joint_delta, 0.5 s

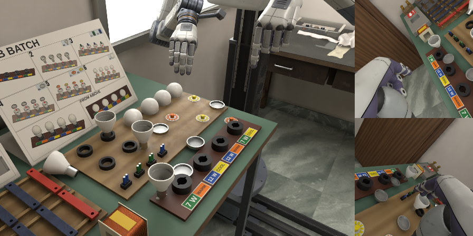R joints 14 13 -46 128 -3 -75 25, 449 30 988, 30 16 -94, 83 44 34, 96, tips 15 -12 123, 21 106 124, 4 106 125, -13 107 122, -28 104 102. L joints 37 53 -24 130 48 -98 45, 486 263 1097, 0 0 -100, -100 0 0, 72, tips 15 12 123, 16 -105 124, 6 -44 75, -10 -40 67, -21 -39 63. Torso joints 782. Base. Camera 1153 475 1358, -69 -47 -55, -57 82 1

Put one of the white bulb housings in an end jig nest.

R500500500500499500500500t500500500 L499501501501500500500499t500500500i500500500m500500500r500500500l500500498 B500516420
